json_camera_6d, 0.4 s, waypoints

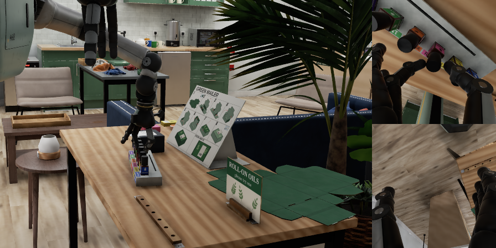R -164 -131 846, -4 97 22, -5 -22 97, 126, tips 0 -75 145, 23 74 147, 0 74 147, -23 74 147. L -162 84 1681, -11 95 30, 68 29 -68, 28, tips 0 25 144, 23 -79 144, 0 -21 147, -23 -84 143. Base. Camera 566, 3 -97 -22
{"right": {"position": [-0.164, -0.131, 0.846], "rotation": [-0.998, -0.025, -0.055, -0.048, -0.224, 0.973], "gripper": 0.126, "thumb": [0.000, -0.075, 0.145], "index": [0.023, 0.074, 0.147], "middle": [0.000, 0.074, 0.147], "ring": [-0.023, 0.074, 0.147]}, "left": {"position": [-0.162, 0.084, 1.681], "rotation": [0.728, -0.133, 0.673, 0.678, 0.291, -0.676], "gripper": 0.028, "thumb": [0.000, 0.025, 0.144], "index": [0.023, -0.079, 0.144], "middle": [0.000, -0.021, 0.147], "ring": [-0.023, -0.084, 0.143]}, "base": [0.000, 0.000, 0.000]}

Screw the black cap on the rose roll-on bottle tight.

{"right": {"position": [-0.165, -0.131, 0.846], "rotation": [-0.998, -0.025, -0.055, -0.048, -0.225, 0.973], "gripper": 0.126, "thumb": [0.000, -0.075, 0.145], "index": [0.023, 0.074, 0.147], "middle": [0.000, 0.074, 0.147], "ring": [-0.023, 0.074, 0.147]}, "left": {"position": [-0.163, 0.084, 1.683], "rotation": [-0.126, -0.234, 0.964, 0.982, 0.111, 0.156], "gripper": 0.029, "thumb": [0.000, 0.025, 0.144], "index": [0.023, -0.099, 0.132], "middle": [0.000, -0.023, 0.147], "ring": [-0.023, -0.098, 0.133]}, "base": [0.000, 0.000, 0.000]}
